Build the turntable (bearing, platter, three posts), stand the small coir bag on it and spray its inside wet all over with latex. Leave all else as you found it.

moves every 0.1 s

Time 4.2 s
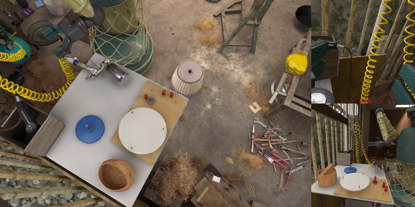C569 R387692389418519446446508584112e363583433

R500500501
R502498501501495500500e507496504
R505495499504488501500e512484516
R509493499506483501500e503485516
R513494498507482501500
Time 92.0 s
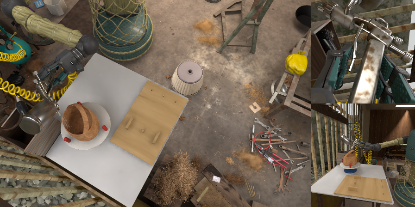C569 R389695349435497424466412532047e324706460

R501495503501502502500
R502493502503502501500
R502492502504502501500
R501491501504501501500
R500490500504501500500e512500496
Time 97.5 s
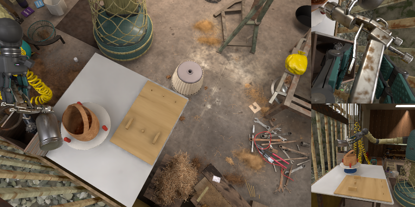C569 R370683326497556417455425451047e300687467

R494496524500505500500
R488495545501511500500
R491498554501511500500e489505507
R497505554502510499500e492508506
R502513552502509499500e495512505
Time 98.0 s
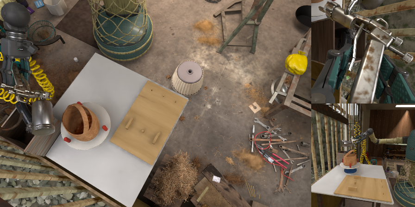C569 R367684347483559421449426456047e291687473

R503514552501508500500e497513504
R505516553501508500500e497512504
R507519550501508500500e500512502
R508522549501508500500e502513501
R509524548502508499500e504516500
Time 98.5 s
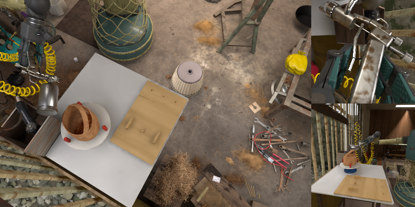C569 R369695373469561427444426462047e286692477

R510527545502508499500e508518498
R512532541502509500500e513521495
R514538532502511501500e517512490
R516542521502511500500e519498486
R520536506500507500500e520486483
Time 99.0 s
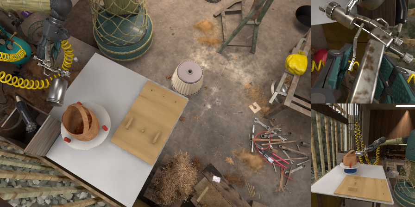C569 R375714392454564438439427470047e290697475

R523526496e522482482
R523512500e519484485
R523503509499500498500e519484486
R527498514499502498500e522479484
R533498514498503499500e533473479
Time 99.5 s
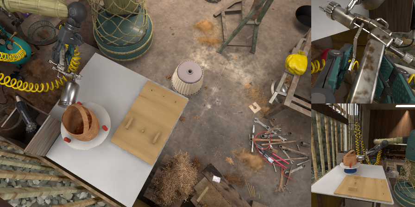C569 R387722393452564440438427471047e300685467

R537498511498504499500e538473478
R538498509498504499500e541472478
R539497505498504498500
R538498502498503498500
R538498499499503499500
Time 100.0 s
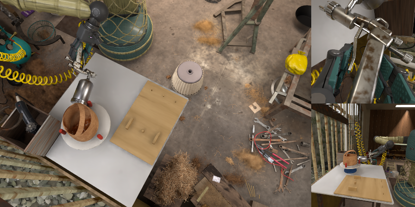C569 R408722396447564445435427478047e320674457

R538498497499503499500
R538498496498504499500
R537498494497504499500
R536498492498503499500
R536498490498501499500
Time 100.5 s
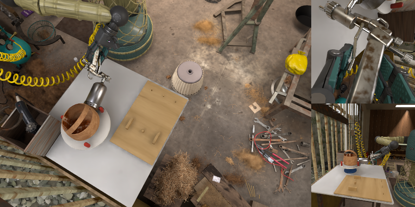C569 R428722392443565450433428483047e343675451

R534498489498501500500
R534498487497502500500
R532498483497503499500
R529498478497503499500
R525497475498504499500
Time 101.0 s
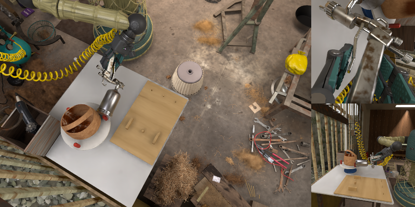C569 R445722383440565453432428486047e364675448

R522497473498504500500
R518497470497504500500
R515497468496505500500
R509497467497505499500
R505497467497505499500
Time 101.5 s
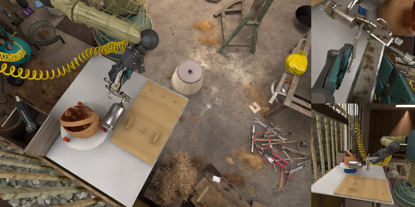C569 R455722366436565460431428492047e386674450

R500497470497505500500
R498497477497504500500
R497497488
Re528471508
Re525471508
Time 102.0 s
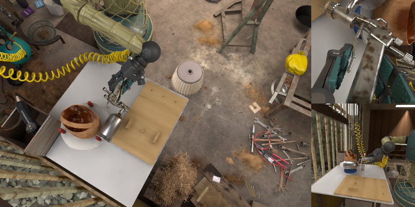C569 R455722355434565463431428497047e396674452

R499498502498501501500
Re529471508
Re526471508
Re524471507
Re524471507
